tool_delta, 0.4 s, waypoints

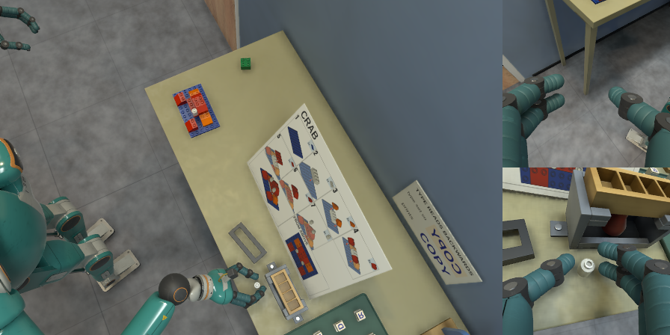R 16 1104 41, 81 58 7, 31 -31 -90, 24, tips 0 -21 145, 12 20 147, -12 20 146. L -631 977 714, 76 64 -15, -20 1 -98, 45, tips 0 32 145, 12 -31 146, -12 -31 147. Base. Camera 1130, 0 95 31, 100 0 0

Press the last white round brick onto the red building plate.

R500500500499500499487t500506500i500493500m500493500 L499500500500500500499t500500500i500500500m500500500 B500500500
